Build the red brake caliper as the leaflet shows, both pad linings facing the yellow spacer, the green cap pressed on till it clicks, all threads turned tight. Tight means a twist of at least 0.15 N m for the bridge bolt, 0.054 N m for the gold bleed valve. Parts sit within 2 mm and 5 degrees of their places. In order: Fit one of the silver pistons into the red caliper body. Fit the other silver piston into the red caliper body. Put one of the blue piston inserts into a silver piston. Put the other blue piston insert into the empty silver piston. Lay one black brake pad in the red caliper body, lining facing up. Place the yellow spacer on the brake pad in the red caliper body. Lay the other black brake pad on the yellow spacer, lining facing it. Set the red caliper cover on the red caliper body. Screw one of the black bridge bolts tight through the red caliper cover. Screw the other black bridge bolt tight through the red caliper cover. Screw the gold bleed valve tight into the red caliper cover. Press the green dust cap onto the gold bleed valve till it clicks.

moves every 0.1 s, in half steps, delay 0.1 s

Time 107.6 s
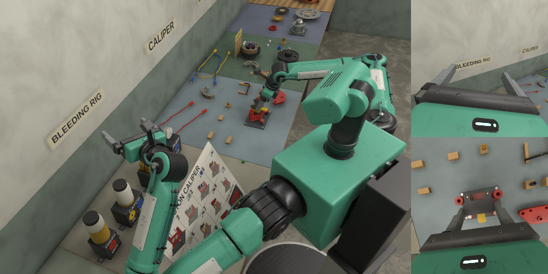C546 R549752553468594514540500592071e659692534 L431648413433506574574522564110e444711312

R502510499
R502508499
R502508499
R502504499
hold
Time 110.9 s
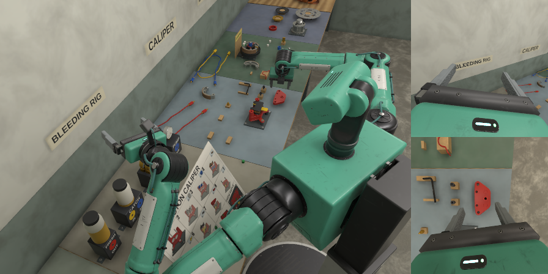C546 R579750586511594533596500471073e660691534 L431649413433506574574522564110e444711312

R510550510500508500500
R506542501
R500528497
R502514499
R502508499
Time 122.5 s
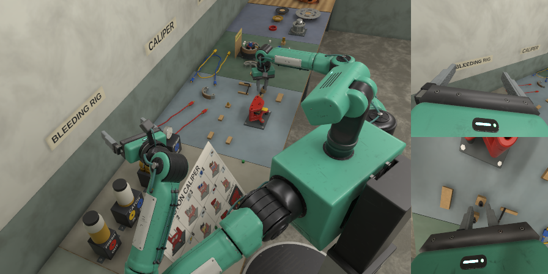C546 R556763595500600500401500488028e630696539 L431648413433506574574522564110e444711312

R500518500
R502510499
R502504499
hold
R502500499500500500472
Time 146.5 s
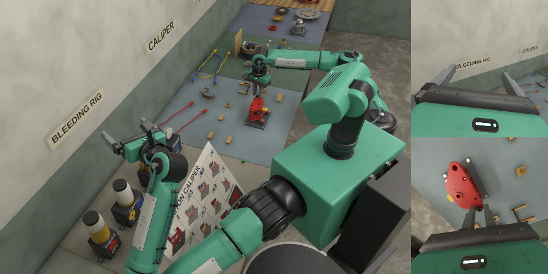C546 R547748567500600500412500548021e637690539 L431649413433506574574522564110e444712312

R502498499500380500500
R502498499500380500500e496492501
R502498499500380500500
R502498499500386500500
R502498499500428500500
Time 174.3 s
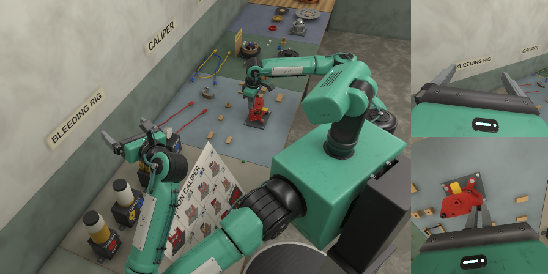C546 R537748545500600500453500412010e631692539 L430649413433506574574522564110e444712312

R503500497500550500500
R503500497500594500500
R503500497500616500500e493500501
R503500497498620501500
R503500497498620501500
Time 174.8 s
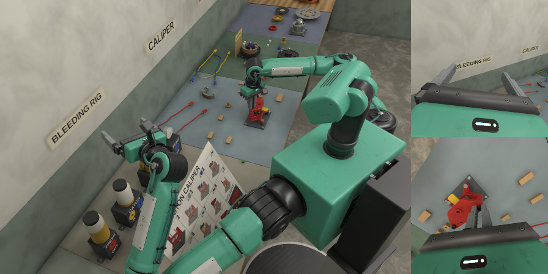C546 R538748545500600501408500461010e631692539 L431649413433506574574522564110e444712312

R502500499500620500500
R502500499500622500500
R502500499498622501500e493498501
R502500499498622501500
R500498497500622500500
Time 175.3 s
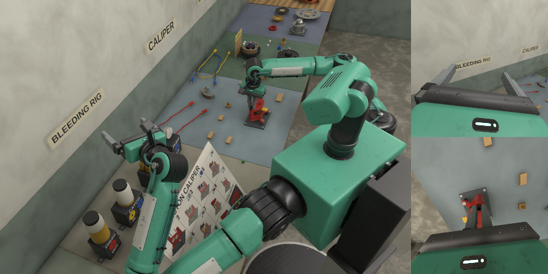C546 R538748545501600500424500566010e631693539 L431649413433506574574522564110e444711312

R502498499500620500500
R500498500501620502500
R500500500501622502500
R500500500500622500500
R500500500500620500500e497502500
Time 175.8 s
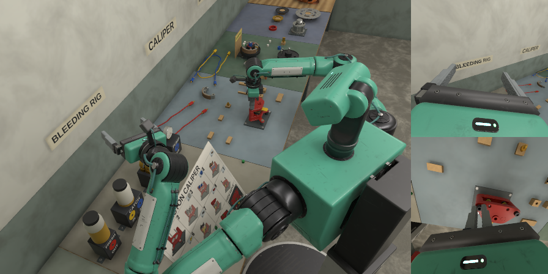C546 R538748545501600500525500597010e631694539 L431648413433506574574522564110e444711312

R500500500501620502500
R500500500501620502500
R500500500500620500500
R501500502500622500500e500500500
R501500502500622500500
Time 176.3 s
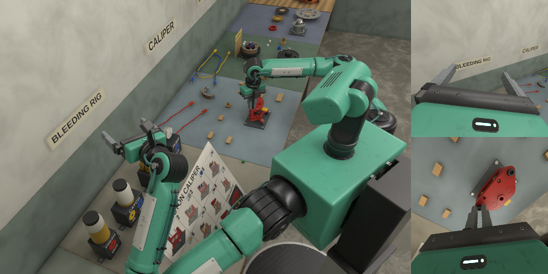C546 R538748544500600499598500521010e631695539 L431649413433506574574522564110e444712312

R501500502502620499500
R501500502502622499500
R501500502500622500500
R501500502500612500500e500502500
R503498500500570500500
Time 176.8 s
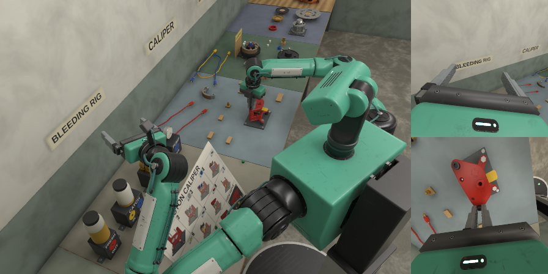C546 R538748544500600499563500422010e631696539 L430649413433506574574522564110e444712312

R503498500500528500500
hold
hold
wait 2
R503498500500500500511
hold
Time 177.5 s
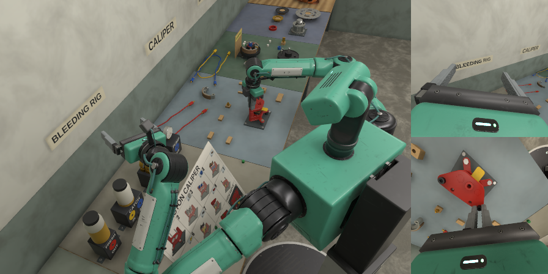C546 R537748544500600499545499410010e631695539 L430649413433506574574522564110e444712312

hold
hold
R502500499501472502500
R502500499501426502500
R504498499500392500500
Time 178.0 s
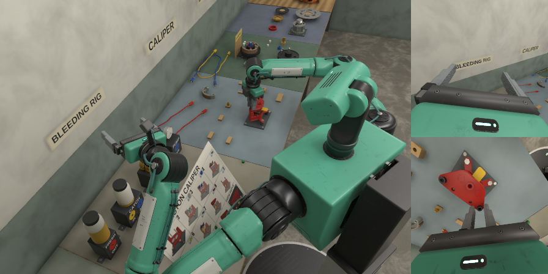C546 R537748545499600500557500418021e631695539 L430649413433506574574522564110e444712312

R504498499500380500500
R502498499500378500500
R502500499500378500500e496490501
R502498499500380500500
R503498500501380502500
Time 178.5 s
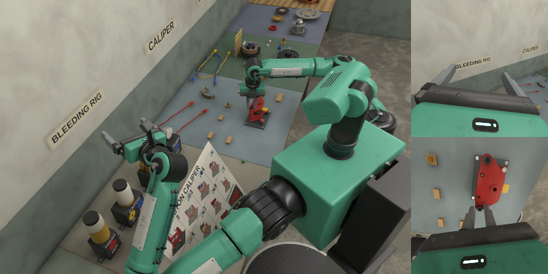C546 R538748545501600499599500513021e631694539 L430649413433506574574522564110e444712312

R502498499501380502500
R503498500500380500500
R503498500500378500500
R502498499500380500500
R503498497500380500500e500496500
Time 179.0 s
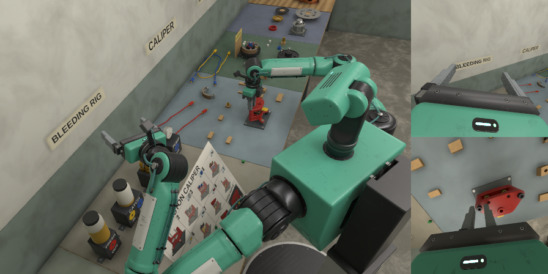C546 R538748545501600500533500595021e631694539 L430649413433506574574522564110e444711312

R502498499500380500500
R503498500500378500500
R503500500498380501500
R503500500498380501500
R502500499500378500500e500496500
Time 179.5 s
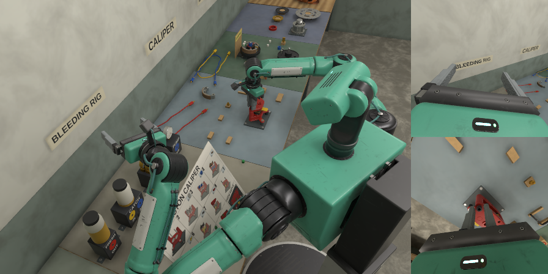C546 R538748545500600500430500572021e631694539 L430649413433506574574522564110e444712312

R502498499501378502500
R502496499500380500500
R503498497500378500500
R502498499500378500500
R503500500500380500500e496494501
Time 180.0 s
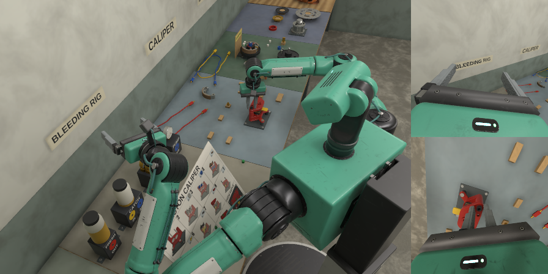C546 R538748544500600500405500469021e631693539 L430649413433506574574522564110e444712312

R503500500500380500500
R502498499500406500500
R502496499500452500500
hold
hold
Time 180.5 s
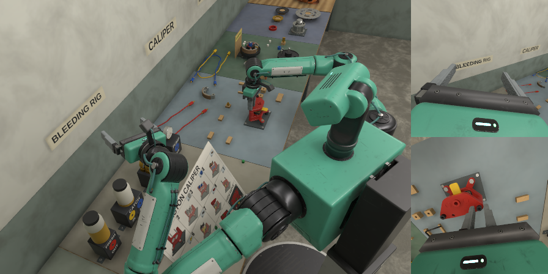C546 R537748545500600500452500412021e631692539 L430648413433506574574522564110e444711312

R504498499500502500478
hold
R502498499
hold
R502498499500508500500
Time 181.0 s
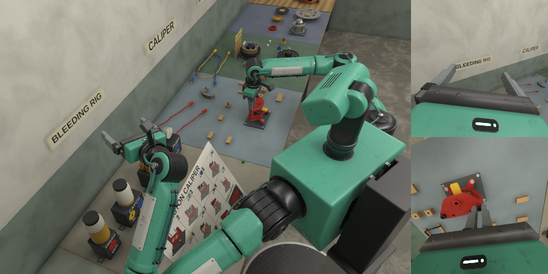C546 R538748545500600500452500412010e631692539 L431649413433506574574522564110e444711312

R502498499500548500500
R502498499500592500500
R502498499501616502500
R502498499501622502500e500498500
R502498499500622500500
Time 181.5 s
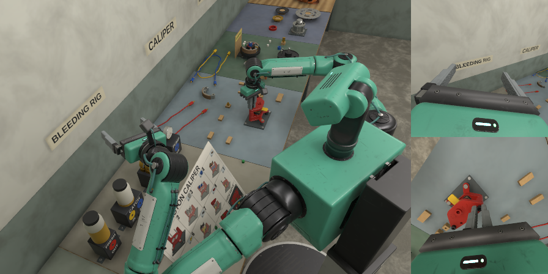C546 R538748545500600501408500461010e631692539 L431649413433506574574522564110e444711312

R502498499500620500500
R502498499500622500500
R502498499501622502500
R502498499501620502500
R502498499500620500500e500500500
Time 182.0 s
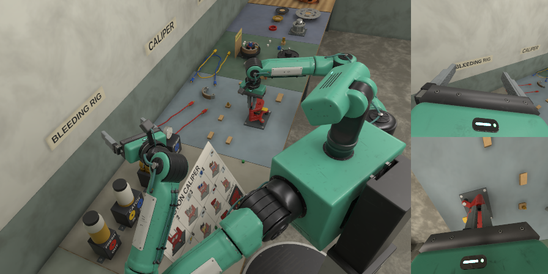C546 R538748545501600501424500565010e631694539 L431649413433506574574522564110e444711312

R502498499500622500500
R502498499500622500500
R502498499500622500500
R502498499500622500500
R502498499500622500500e497502500
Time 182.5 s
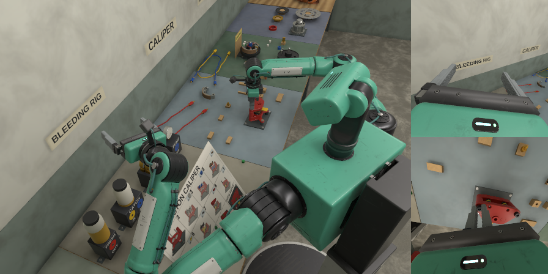C546 R538748545501600500525500597010e631694539 L431649413433506574574522564110e444711312

R502498499500620500500
R502498499500620500500
R502498499500620500500
R502498499500620500500e500498500
R502498499500622500500
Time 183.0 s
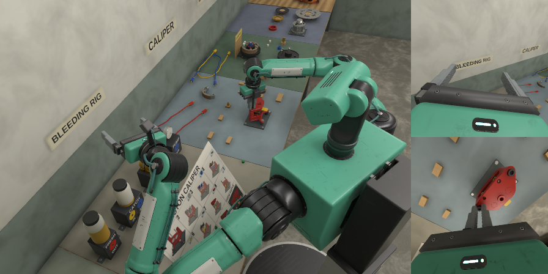C546 R538748545500600499598500521010e631695539 L431649413433506574574522564110e444712312

R502498499500620500500
R502498499500620500500
R502498499500620500500
R502498499500614500500
R502498499500572500500
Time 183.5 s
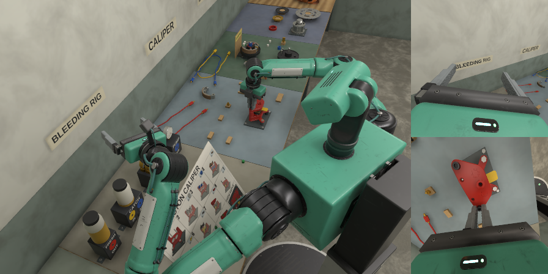C546 R538748545499600500563500422010e631696539 L431649413433506574574522564110e444712312

R502498499500528500500
hold
hold
R502498499500498500511
hold
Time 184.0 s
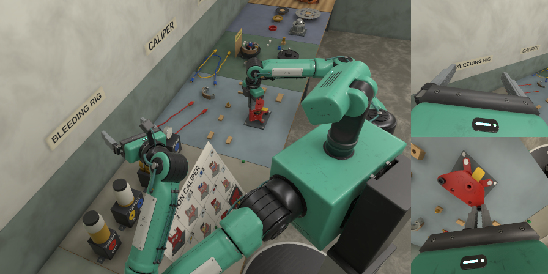C546 R538748545499600500544500410010e631696539 L431649413433506574574522564110e444712312

R502498499500500500500
hold
R503500500500492500500
R503500500500450500500e496494501
R503498500500406500500
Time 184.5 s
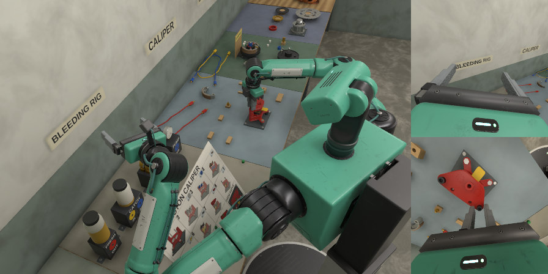C546 R538748545500600500550500414021e631696539 L431649413433506574574522564110e444712312

R502496499500384500500
R503498497500380500500
R503500497500378500500
R504500499500380500500e496492501
R503500500500380500500
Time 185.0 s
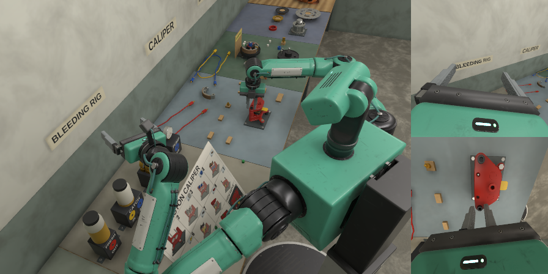C546 R538748544500600499600500501021e631695539 L431649413433506574574522564110e444712312

R503496500501378502500
R502498499501378502500
R503498500500380500500
R503498500500378500500
R502498499500380500500e500494500
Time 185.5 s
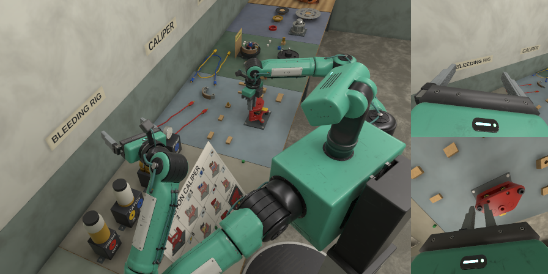C546 R538748545501600500543500590021e631694539 L431648413433506574574522564110e444711312

R502500499500378500500
R502498499500378500500
R503500500500380500500
R503498500500380500500
R502498499500378500500
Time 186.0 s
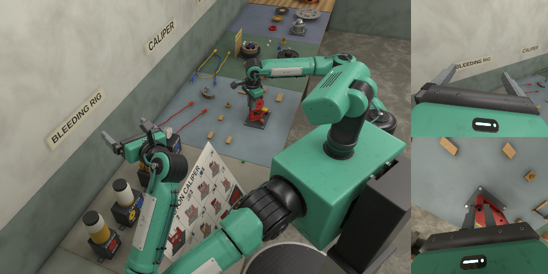C546 R538748545501600501439500579021e631693539 L430649413433506574574522564110e444712312

R503498497498378501500e500496500
R503498497500378500500
R503498500500380500500
R502500499500380500500
R502498499500380500500
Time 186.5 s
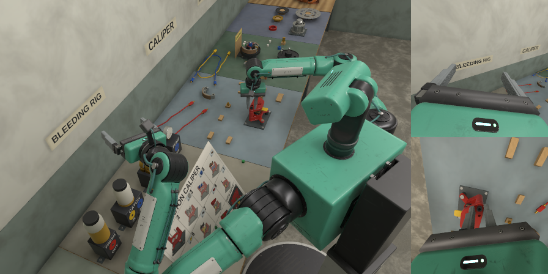C546 R538748545500600500402500480021e631693539 L431649413433506574574522564110e444712312

R503498500500380500500
R503498500500386500500e496492501
R502498499500428500500
R502498499
R502498499500496500500
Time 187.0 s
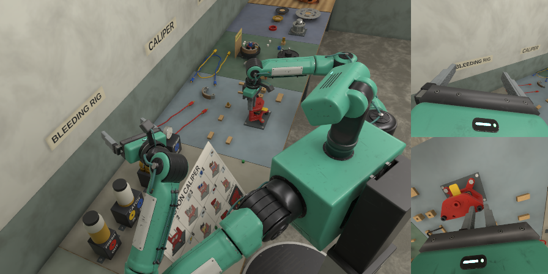C546 R538748545500600500452500412021e631692539 L430649413433506574574522564110e444711312

hold
R503498500500500500478
hold
hold
hold
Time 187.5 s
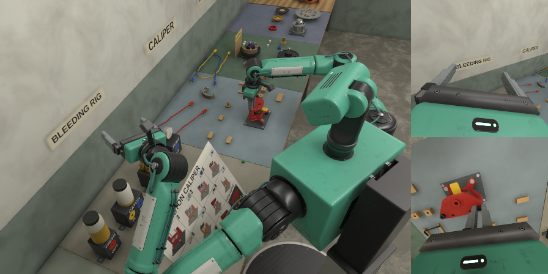C546 R538748545500600500453500412011e631692539 L431649413433506574574522564110e444711312

R503498497500508500500
R503498497500550500500
R502498499500594500500
R503498497500616500500
R503498497500620500500
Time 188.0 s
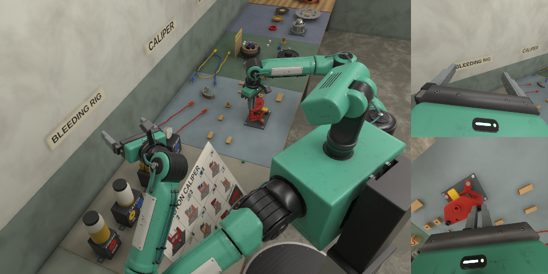C546 R538748545500600500418500442010e631693539 L431649413433506574574522564110e444711312

R502498499500620500500
R502498499500622500500
R502498499500622500500e493498501
R502498499500620500500
R502498499500620500500
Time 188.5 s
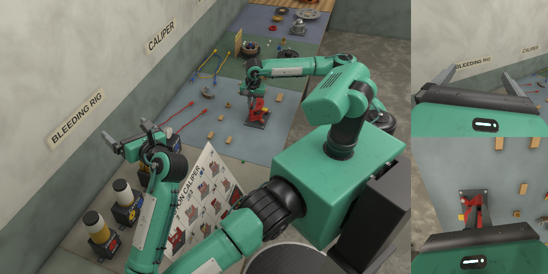C546 R538748545500600500412500547010e631693539 L431649413433506574574522564110e444711312

R502498499500622500500
R502498499500620500500
R502498499500622500500
R500498500500622500500e497500500
R500498500500622500500
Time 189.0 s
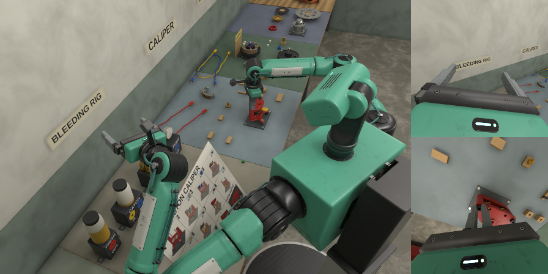C546 R538748545501600500503500600010e631694539 L431648413433506574574522564110e444711312

R500498500502620499500
R500498500502620499500
R500498500501620502500
R500498500501622502500e500502500
R500498500500622500500
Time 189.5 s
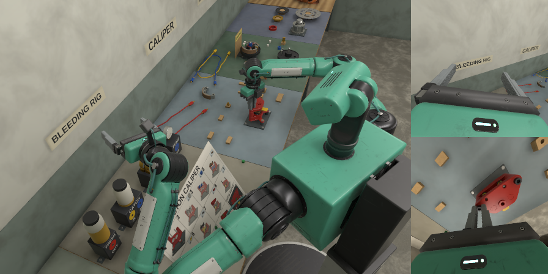C546 R538748544501600499585500552010e631695539 L431649413433506574574522564110e444712312

R501498502500622500500
R501498502500622500500
R501498502502622499500e500500500
R501498502502620499500
R503498500500612500500
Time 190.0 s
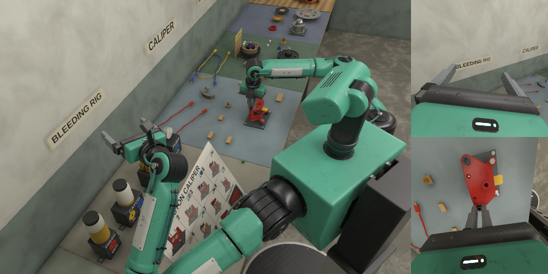C546 R538748544500600499578500437010e631695539 L431649413433506574574522564110e444712312

R503498500500572500500
R503498500500528500500
hold
hold
hold
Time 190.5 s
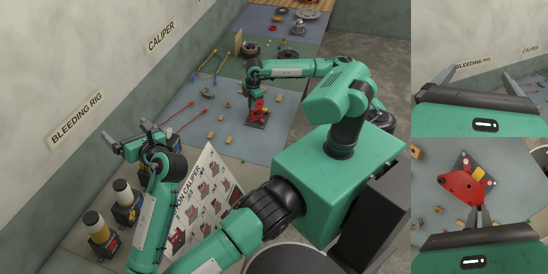C546 R538749545500600499545500411010e631696539 L430649413433506574574522564110e444712312

hold
R503498500500500500511
hold
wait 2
R502498499500474500500
R502498499500426500500
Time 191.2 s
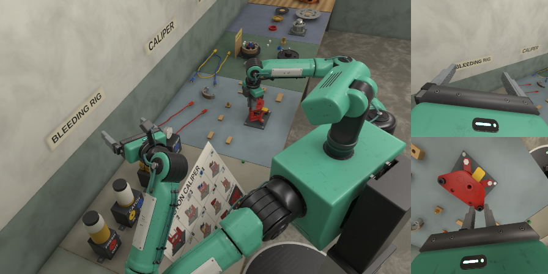C546 R538748545500600499546500411021e631696539 L431649413433506574574522564110e444712312

R502498499501392502500
R503500497501382502500e496492501
R504500499500382500500
R504498499500380500500
R502498499500380500500
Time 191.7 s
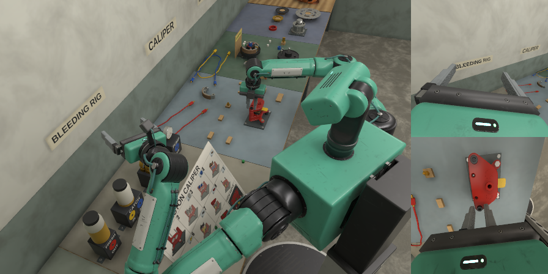C546 R538749545500600499599500489021e631695539 L431649413433506574574522564110e444711312

R502498499500380500500
R502498499500380500500
R503498500501380502500e500494500
R503498500501380502500
R503498500500380500500
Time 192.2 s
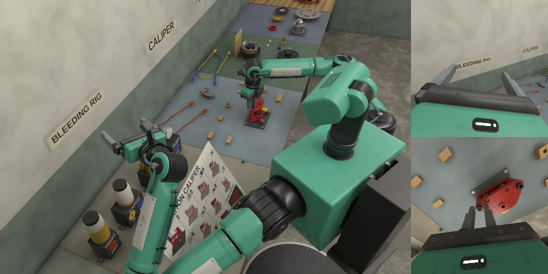C546 R538748545500600500555500584021e631694539 L430648413433506574574522564110e444712312

R502500499500382500500
R502500499500380500500
R502498499500380500500
R503498497500380500500e496492501
R502498499500382500500
